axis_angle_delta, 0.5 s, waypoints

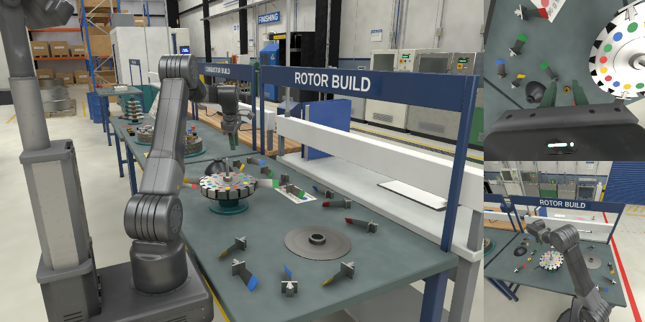R 481 510 215, 15 19 -97, -63 -74 -24, 30. Base. Camera -38 -854 593, 36 89 -29, 92 -38 -3

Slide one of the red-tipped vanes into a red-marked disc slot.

position: 13.4 -5.3 -3.9; rotation: 0.03 -0.15 0.99 4.2
base: 0.0 0.0 0.0
